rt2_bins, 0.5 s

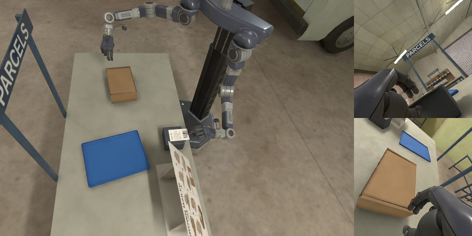R 513 -440 144, 0 0 -100, 66 75 0, 30, tips 15 24 124, 24 69 126, 6 70 125, -10 40 66, -21 39 59. L 464 309 78, 77 -48 -42, -35 23 -91, 23, tips 15 -28 124, 23 -66 125, 6 -66 125, -10 -40 66, -21 -39 60. Base. Camera 1079 629 1117, -48 -35 -80, -73 67 15

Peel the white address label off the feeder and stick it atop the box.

0 128 128 128 128 128 128 174 128 128 128 128 128 128 128 128 128 128 128 128 128 128 128 135 123 128 128 128 128 191 128 128 128 128 128 128 128 128 128 128 128 128 128 128 128 128 128 128
